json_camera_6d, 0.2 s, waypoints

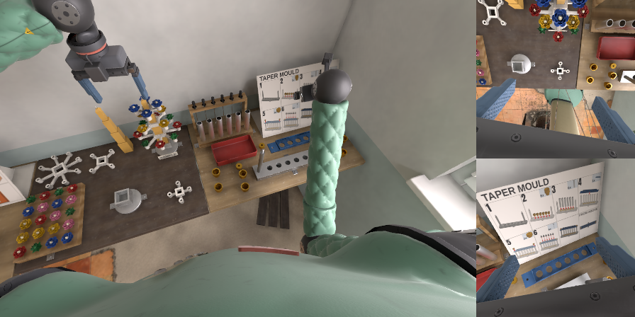R 264 -231 719, 13 -24 96, 97 -16 -17, 110. L -310 -167 541, 0 53 85, 99 -10 6, 110. Base. Camera 839, 0 -52 -85
{"right": {"position": [0.264, -0.231, 0.719], "rotation": [-0.189, -0.959, -0.212, 0.974, -0.155, -0.167], "gripper": 0.110}, "left": {"position": [-0.310, -0.167, 0.541], "rotation": [-0.117, -0.845, 0.521, 0.993, -0.100, 0.062], "gripper": 0.110}, "base": [0.000, 0.000, 0.000]}

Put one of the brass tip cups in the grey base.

{"right": {"position": [0.264, -0.231, 0.720], "rotation": [-0.189, -0.959, -0.212, 0.974, -0.155, -0.167], "gripper": 0.110}, "left": {"position": [-0.310, -0.167, 0.542], "rotation": [-0.117, -0.846, 0.521, 0.993, -0.099, 0.062], "gripper": 0.110}, "base": [-0.013, 0.048, -0.032]}
